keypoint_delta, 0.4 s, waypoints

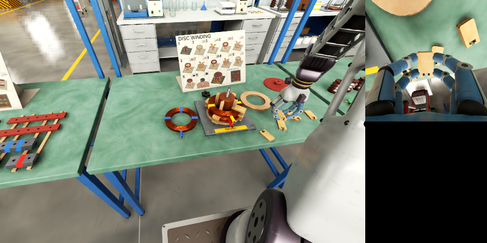R 437 455 483, 0 100 0, 100 0 -6, 26, tips 19 -22 146, 18 20 146, -18 21 146, -18 -21 146. Base. Camera 1374, 0 72 69, 100 0 0

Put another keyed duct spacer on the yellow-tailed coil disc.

R411427530515500491484500512t500516494i500477490m500477490r500524490 B500500500
